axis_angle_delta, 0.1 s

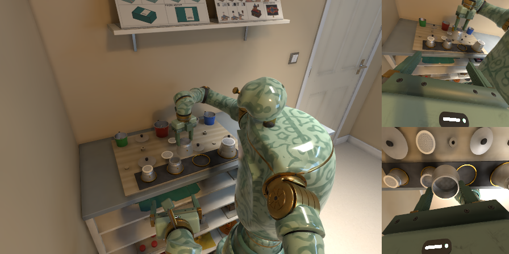R 381 -229 1026, -1 0 -100, -80 -60 0, 63. L 401 182 1089, 16 -94 -32, -98 -17 2, 110. Base. Camera 351 619 1637, 0 -85 -53, -100 0 0

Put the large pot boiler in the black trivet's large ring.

right position: 0.0 -0.1 0.1; rotation: 0.72 -0.69 0.01 0.1; gripper: 5.3
left position: -0.1 -0.1 0.0; rotation: 0.42 -0.86 0.28 0.1
base: -4.0 -2.4 2.4
